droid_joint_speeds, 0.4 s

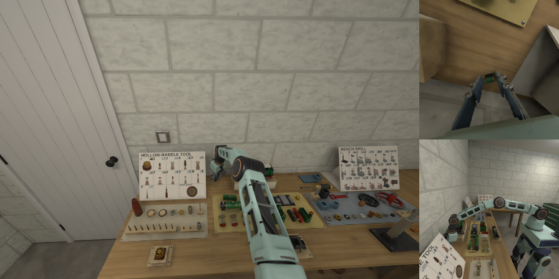R joints 4 76 21 43 -19 52 -24, 767 65 28, 20 9 -98, -55 83 -4, 36. Torso joints 451. Base. Camera 11 132 759, 88 -3 -48, -3 -100 0

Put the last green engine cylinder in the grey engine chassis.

[0.00, 0.01, 0.01, -0.01, 0.00, 0.01, -0.03, 0.91, 0.000, 0.000, 0.000, 0.000]
